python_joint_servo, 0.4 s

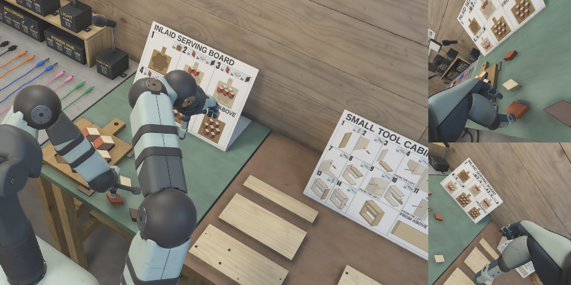R joints 161 4 52 73 66 -42 -23, 503 -63 415, 0 0 -100, 100 0 0, 81, tips 13 -10 103, 18 89 104, 3 90 105, -11 90 102. L joints 140 -3 36 128 52 4 57, 441 146 59, 0 -1 -100, -81 -59 0, 24, tips 13 -14 105, 13 -64 105, 5 -37 62, -9 -34 55. Torso joints 687. Base. Camera -133 -423 1145, 61 29 -73, 53 -84 10
right.servo_j([2.809, 0.070, 0.910, 1.282, 1.155, -0.734, -0.404])
right.gripper.move(0.081)
right.move_thumb(0.013, -0.010, 0.103)
right.move_index(0.018, 0.089, 0.104)
right.move_middle(0.003, 0.090, 0.105)
right.move_ring(-0.011, 0.090, 0.102)
left.servo_j([2.438, -0.056, 0.623, 2.225, 0.913, 0.075, 1.002])
left.gripper.move(0.024)
left.move_thumb(0.013, -0.014, 0.105)
left.move_index(0.013, -0.064, 0.105)
left.move_middle(0.005, -0.037, 0.062)
left.move_ring(-0.009, -0.034, 0.055)
torso.move(0.687)
base.move(0.000, 0.000, 0.000)

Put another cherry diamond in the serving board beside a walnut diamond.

left.servo_j([2.337, -0.106, 0.591, 2.197, 0.915, 0.143, 1.070])
left.move_ring(-0.009, -0.034, 0.056)
